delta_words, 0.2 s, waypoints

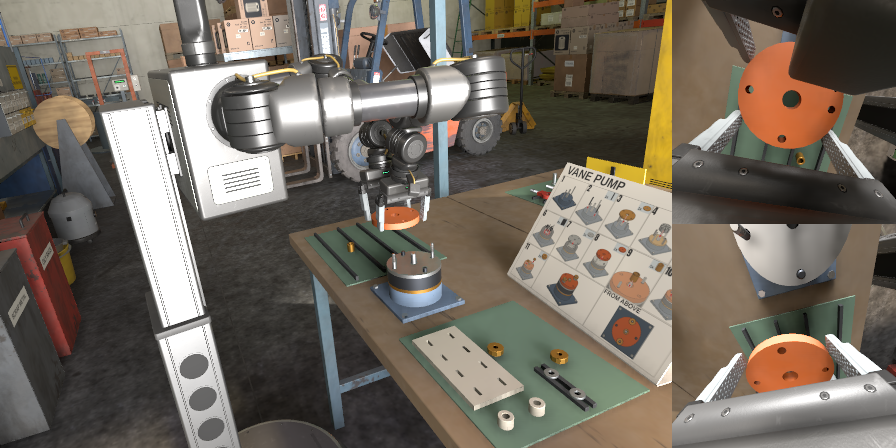R 123 434 1083, -7 98 19, -94 0 -34, 110. L 94 433 1158, 7 98 -18, -93 0 -37, 110. Base. Camera 575, -4 37 93, 99 11 0

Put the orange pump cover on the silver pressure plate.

R left 1 up 9 near 32 tipaway 2 ccw 1 tipleft 1 close 1 L right 10 up 10 near 58 tipnear 3 tipright 1 B500500500
